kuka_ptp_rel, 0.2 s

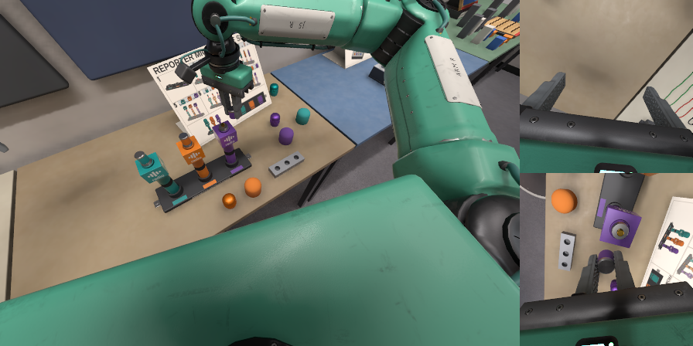R joints 99 28 -84 109 -79 98 -50, 500 -63 249, -1 -1 -100, 75 66 -1, 21. L joints 98 80 -75 113 -79 112 -107, 448 460 297, -1 0 -100, -60 80 1, 110. Torso joints 593. Base. Camera 118 -18 567, 48 -15 -86, -30 -95 0

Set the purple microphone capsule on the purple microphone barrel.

R: PTP_REL {A1 0.06, A2 -3.36, A3 -0.67, A4 -1.86, A5 -0.31, A6 -0.84, A7 1.37}
R: GRIP(11.9)
L: PTP_REL {A1 -0.36, A2 0.22, A3 -0.24, A4 0.41, A5 -0.25, A6 -0.56, A7 0.07}
SET_torso({t1 4.8})
